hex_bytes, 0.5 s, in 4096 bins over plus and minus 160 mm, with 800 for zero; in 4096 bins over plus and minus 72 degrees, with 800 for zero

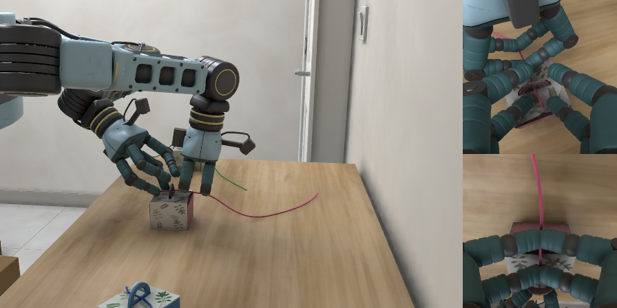R -64 338 893, -16 99 1, -2 0 -100, 0, tips 19 -4 107, 19 5 107, -19 5 107, -19 -5 107. L -119 304 893, 71 62 -32, -41 0 -91, 13, tips 19 15 131, 19 -14 131, -19 -15 131, -19 15 131. Base. Camera 1237, 0 27 96, 100 -1 0

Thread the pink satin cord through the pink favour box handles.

7FA80B804800800800FEA800800800800800800800800800800800800800800800800800800F128007CF7FF8008458038008327FF8007BF7FF800800800
